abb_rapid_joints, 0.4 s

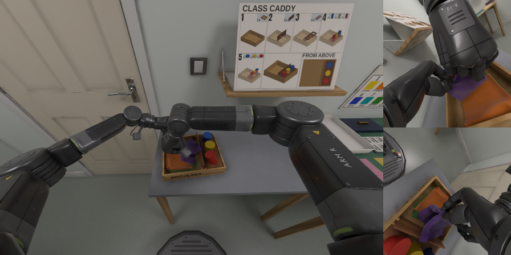R joints 90 10 -95 92 77 -67 -22, 449 58 130, 35 -35 -87, -12 90 -41, 0, tips 14 37 125, 24 51 125, 7 52 127, -10 43 56, -22 42 51. L joints 66 39 -72 79 124 -49 -66, 527 68 131, 6 -41 -91, -13 90 -41, 0, tips 15 -39 125, 25 -52 126, 6 -53 125, -10 -43 56, -22 -42 51. Torso joints 297. Base. Head 0 42. Camera 95 2 612, 72 0 -70, 0 -100 0
T_ROB_R: MoveAbsJ [89.5,10.2,-95.5,92.2,76.7,-67.4,-21.8], vmax, fine, tool0;
T_ROB_R: g_MoveTo 0.0;
T_ROB_R: Set_thumb [14.0,37.3,125.3];
T_ROB_R: Set_index [23.6,50.8,125.0];
T_ROB_R: Set_middle [7.1,52.2,126.9];
T_ROB_R: Set_ring [-10.0,43.1,55.8];
T_ROB_R: Set_little [-21.9,42.0,50.7];
T_ROB_L: MoveAbsJ [66.4,38.7,-71.9,79.2,123.7,-49.3,-66.2], vmax, fine, tool0;
T_ROB_L: g_MoveTo 0.0;
T_ROB_L: Set_thumb [14.7,-38.5,125.1];
T_ROB_L: Set_index [25.3,-51.6,126.1];
T_ROB_L: Set_middle [5.7,-53.4,125.5];
T_ROB_L: Set_ring [-10.1,-42.7,56.2];
T_ROB_L: Set_little [-21.7,-41.6,51.0];
Set_torso [297.0];
Set_base [0.0,0.0,0.0];
Set_head [-0.1,42.0];

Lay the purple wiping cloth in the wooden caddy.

T_ROB_R: MoveAbsJ [87.9,9.0,-95.9,91.1,75.2,-65.9,-21.2], vmax, fine, tool0;
T_ROB_R: Set_thumb [16.0,55.8,118.7];
T_ROB_R: Set_index [22.1,45.0,122.7];
T_ROB_R: Set_middle [5.6,42.1,121.8];
T_ROB_R: Set_ring [-10.2,43.3,55.7];
T_ROB_R: Set_little [-21.4,41.6,50.9];
T_ROB_L: MoveAbsJ [65.5,39.3,-71.9,78.6,123.0,-50.0,-67.3], vmax, fine, tool0;
T_ROB_L: Set_thumb [16.0,-55.3,119.0];
T_ROB_L: Set_index [22.3,-43.2,122.9];
T_ROB_L: Set_middle [5.6,-46.9,121.7];
T_ROB_L: Set_ring [-10.2,-43.0,56.0];
T_ROB_L: Set_little [-21.1,-40.9,51.6];
Set_base [0.1,-0.2,0.0];
